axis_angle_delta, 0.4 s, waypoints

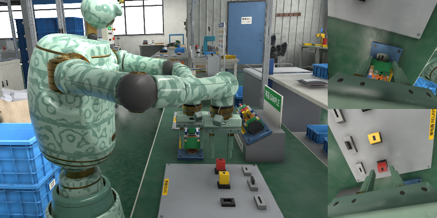R 555 -247 64, 0 0 -100, -100 1 0, 41. L 471 -107 36, 0 0 -100, -100 1 0, 55. Base. Camera 445 -1066 427, -7 96 -26, 100 7 -3

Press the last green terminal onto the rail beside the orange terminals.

right position: 0.0 0.0 0.0
left position: 0.0 0.0 -1.6; rotation: -0.70 -0.70 -0.13 0.1; gripper: 4.5
base: 0.0 0.0 0.0
